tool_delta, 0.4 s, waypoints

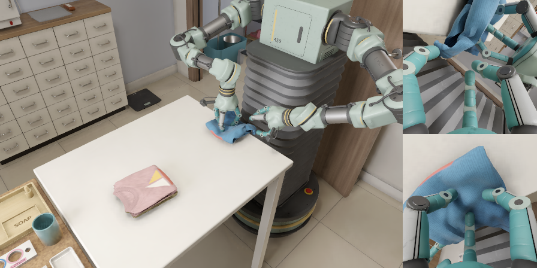R 92 779 981, 0 100 0, 35 0 94, 44, tips 0 -30 147, 26 15 147, -26 15 147. L 205 734 959, -61 50 62, -79 -44 -43, 39, tips 0 12 147, 51 -30 147, -10 -6 147. Base. Camera 1642, 0 65 76, 100 0 0

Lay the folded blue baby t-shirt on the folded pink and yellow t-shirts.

R500501502500500500501t500500499i501501500m499501500 L528486522500500500499t500500500i500500500m501500500 B500500500
